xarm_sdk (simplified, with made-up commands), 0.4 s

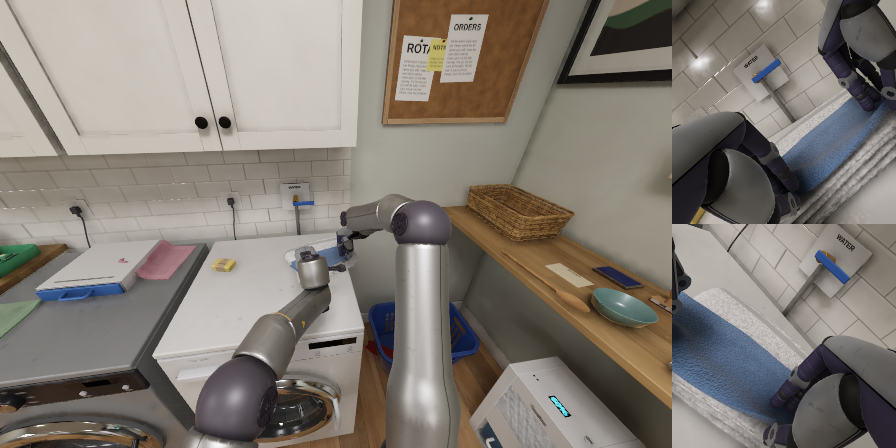R 505 -579 74, 4 -1 -100, 97 -25 4, 22, tips 17 34 138, 24 70 141, 5 74 140, -14 77 138. L 533 -425 72, 30 -18 -94, -84 42 -35, 5, tips 17 -43 136, 23 -61 139, 6 -68 138, -13 -69 136. Camera 34 -64 619, 61 -61 -51, -70 -71 0
right.set_servo_cartesian([505.2, -579.1, 74.1, 177.7, 0.1, 75.8])
right.set_gripper_position(175)
right.move_thumb(17.0, 33.8, 137.6)
right.move_index(24.0, 69.6, 141.4)
right.move_middle(5.5, 74.4, 140.3)
right.move_ring(-14.0, 76.6, 137.7)
left.set_servo_cartesian([532.6, -424.7, 72.4, -159.4, -1.1, -117.3])
left.set_gripper_position(41)
left.move_thumb(16.6, -42.7, 135.5)
left.move_index(23.2, -60.9, 138.7)
left.move_middle(5.5, -67.8, 138.4)
left.move_ring(-13.4, -69.1, 135.7)

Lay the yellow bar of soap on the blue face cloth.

right.set_servo_cartesian([500.0, -577.8, 85.8, 177.7, 0.1, 75.8])
right.set_gripper_position(728)
right.move_thumb(16.5, -2.6, 137.0)
right.move_index(27.8, 104.9, 138.4)
right.move_middle(5.5, 104.9, 138.2)
right.move_ring(-16.4, 105.4, 133.7)
left.set_servo_cartesian([527.3, -422.0, 83.9, -159.4, -1.1, -117.3])
left.set_gripper_position(498)
left.move_thumb(16.7, -12.7, 136.5)
left.move_index(25.7, -90.3, 137.7)
left.move_middle(5.5, -90.6, 137.3)
left.move_ring(-14.9, -89.8, 133.9)
